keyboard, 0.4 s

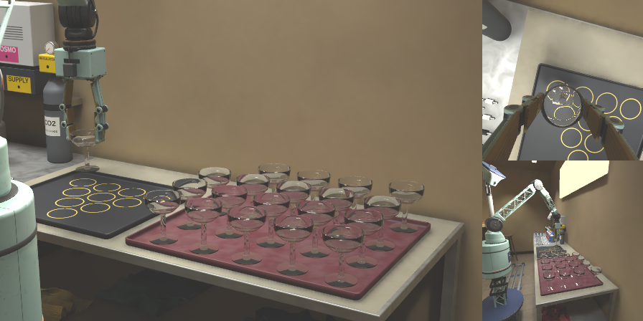R -438 526 2160, 2 100 -1, 91 -2 -41, 84. Base. Camera 1459, 0 27 96, 100 -1 0

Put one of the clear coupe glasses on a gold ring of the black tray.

> a12 f9 w4 x7
